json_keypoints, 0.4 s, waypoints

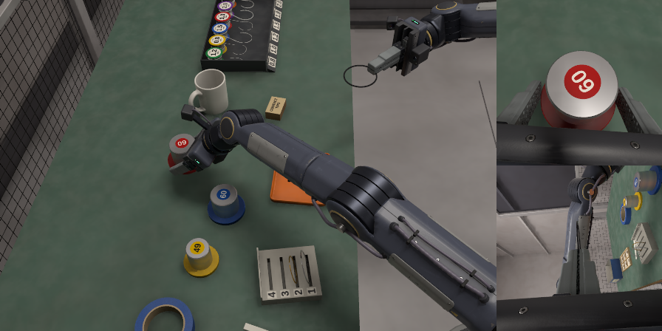R 612 -114 249, 12 99 0, 0 0 -100, 1. L 853 236 79, 67 26 -70, 36 -93 0, 85. Camera 175 588 938, 50 -39 -78, -69 -72 -8
{"right": {"points": [598.0, -233.5, 248.8, 612.3, -114.3, 259.1, 612.3, -114.4, 238.3]}, "left": {"points": [773.1, 205.0, 162.9, 872.4, 187.1, 79.2, 834.1, 285.2, 79.1]}}

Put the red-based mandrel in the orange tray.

{"right": {"points": [598.0, -233.4, 248.5, 612.4, -114.2, 258.8, 612.4, -114.2, 238.3]}, "left": {"points": [773.3, 205.0, 187.2, 870.8, 191.7, 103.5, 836.0, 280.7, 103.4]}}
